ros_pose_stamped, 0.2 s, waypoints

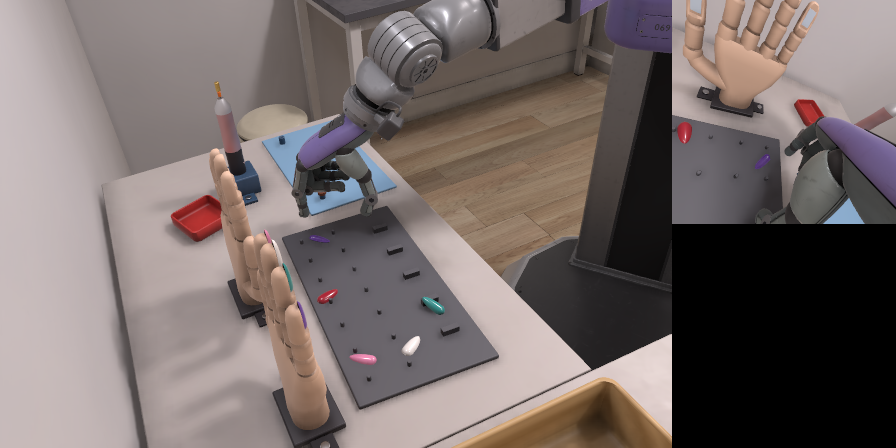R 613 -344 845, 4 7 -100, 40 -91 -5, 43, tips 15 5 121, 15 90 121, 6 37 87, -8 31 79, -18 32 70. Base. Camera 1126 35 1312, -64 -47 -61, -52 85 -11
pose: {position: {x: 0.6134, y: -0.3444, z: 0.8449}, orientation: {x: -0.978, y: -0.205, z: -0.025, w: 0.031}}
gripper: {position: 0.0432}
thumb: {thumb_x: 0.0150, thumb_y: 0.0050, thumb_z: 0.1213}
index: {index_x: 0.0149, index_y: 0.0897, index_z: 0.1209}
middle: {middle_x: 0.0063, middle_y: 0.0367, middle_z: 0.0872}
ring: {ring_x: -0.0083, ring_y: 0.0314, ring_z: 0.0787}
little: {little_x: -0.0179, little_y: 0.0321, little_z: 0.0704}
base: {forward: 0.0000, left: 0.0000, turn_left: 0.000}

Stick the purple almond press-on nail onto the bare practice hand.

pose: {position: {x: 0.6083, y: -0.3465, z: 0.8494}, orientation: {x: -0.903, y: -0.427, z: 0.010, w: 0.048}}
gripper: {position: 0.0429}
thumb: {thumb_x: 0.0151, thumb_y: 0.0049, thumb_z: 0.1213}
index: {index_x: 0.0150, index_y: 0.0899, index_z: 0.1209}
middle: {middle_x: 0.0055, middle_y: 0.0364, middle_z: 0.0869}
ring: {ring_x: -0.0081, ring_y: 0.0315, ring_z: 0.0783}
little: {little_x: -0.0181, little_y: 0.0328, little_z: 0.0703}
base: {forward: -0.0004, left: 0.0003, turn_left: 0.000}
